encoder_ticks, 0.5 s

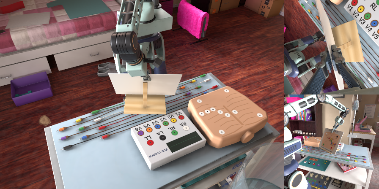R joints 27 57 -8 53 18 100 -94, 515 -212 272, -30 44 -85, 78 -39 -48, 2. Torso joints 417. Base. Camera 1157 -542 860, -65 31 -69, 43 90 0
2356,2700,1961,2655,2258,3183,977,2,417,0,0,2048

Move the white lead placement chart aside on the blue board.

2436,2750,1951,2532,2351,3212,1151,0,417,0,0,2048
